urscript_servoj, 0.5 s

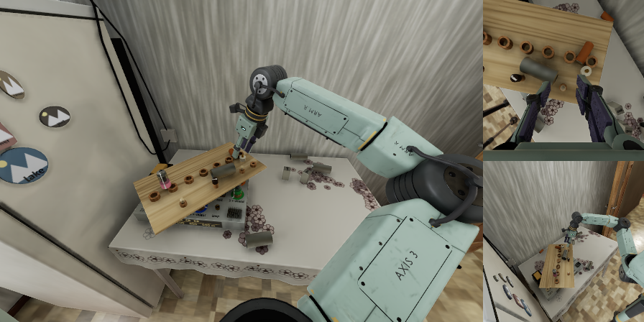R joints 42 110 -69 104 -64 84 -3, 680 193 245, 11 33 -94, 95 -31 1, 46. Torso joints 571. Base. Head 20 38. Camera 237 30 564, 74 27 -62, 34 -94 0
servoj([0.7268, 1.9160, -1.2081, 1.8083, -1.1220, 1.4649, -0.0592])
rq_move(157)
set_torso([0.571])
set_base([0.000, 0.000, 0.0000])
set_head([0.3502, 0.6628])

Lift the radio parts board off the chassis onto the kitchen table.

servoj([0.4835, 1.9483, -1.2615, 1.7074, -1.0871, 1.5850, -0.2740])
set_base([0.000, 0.000, 0.0002])
